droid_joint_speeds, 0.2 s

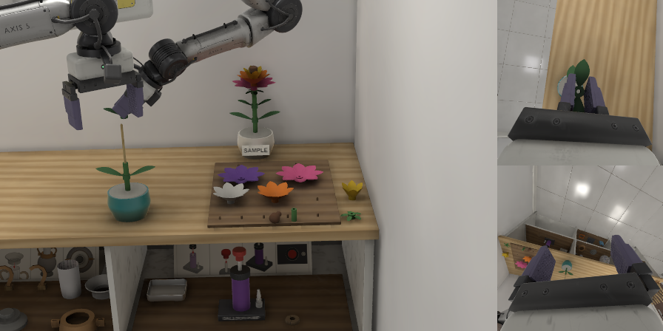R joints 76 35 -76 105 81 -98 68, 505 -139 493, 0 0 -100, 0 -100 0, 94. L joints -19 59 -81 142 23 -49 129, -83 118 286, -39 -59 -71, -84 55 0, 18. Torso joints 594. Base. Camera 1715 -580 927, -80 46 -39, 52 86 -3

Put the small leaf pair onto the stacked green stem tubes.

[0.00, 0.00, 0.00, 0.00, 0.00, 0.00, 0.00, 0.00, -0.03, -0.12, 0.06, -0.02, -0.09, -0.02, 0.11, 1.00, 0.000, 0.000, 0.000, 0.00]
